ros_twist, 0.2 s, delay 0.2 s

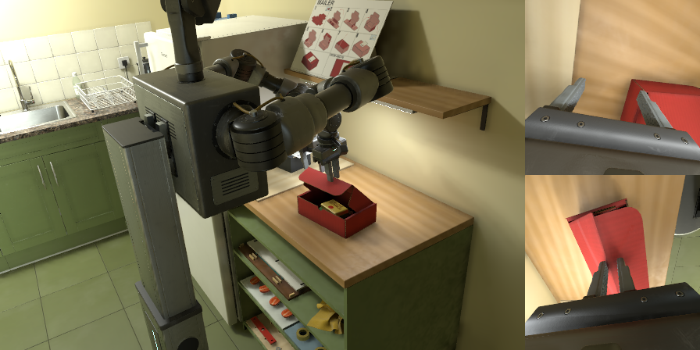R 507 37 186, 13 1 -99, -99 -7 -13, 17. L 603 266 108, 8 -17 -98, 5 -98 17, 89. Base. Camera -344 -984 843, 45 78 -43, 84 -53 -8

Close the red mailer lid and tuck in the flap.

right_twist: {linear: {x: 0.000, y: 0.000, z: 0.000}, angular: {x: 0.00, y: 0.00, z: 0.00}}
right_gripper: {position: 0.017}
left_twist: {linear: {x: 0.057, y: -0.228, z: -0.062}, angular: {x: -0.14, y: 0.27, z: 0.01}}
left_gripper: {position: 0.089}
cmd_vel: {linear: {x: 0.000, y: 0.000}, angular: {z: 0.00}}
